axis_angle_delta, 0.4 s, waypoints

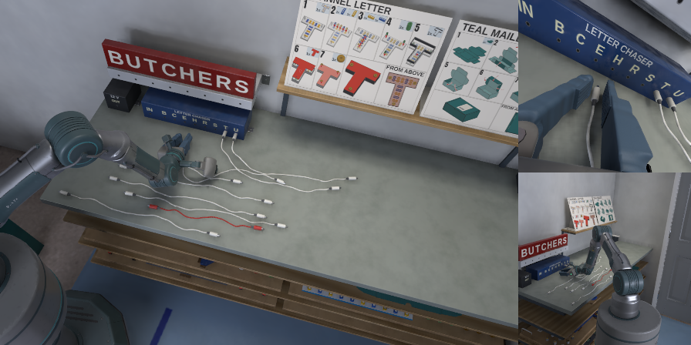R 664 -433 29, 93 -9 -35, -3 -99 16, 20. Base. Camera -294 -729 1255, 57 1 -82, 12 -99 7

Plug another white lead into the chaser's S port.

position: 0.1 -0.1 -1.1; rotation: -0.80 -0.16 -0.58 0.1
base: 0.0 0.0 0.0
